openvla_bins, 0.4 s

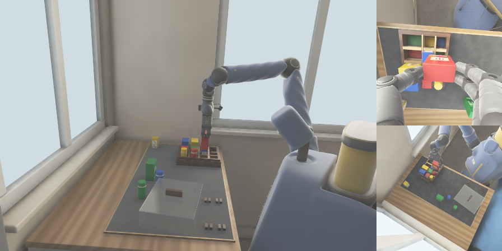R 98 35 1467, -5 96 29, -4 29 -96, 65, tips 0 -44 176, 15 43 178, -15 43 178. Base. Camera 672, 4 -95 -30

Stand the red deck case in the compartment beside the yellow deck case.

132 107 194 127 128 127 84 128 128 128 128 128 128 128 128 128 128 128 128
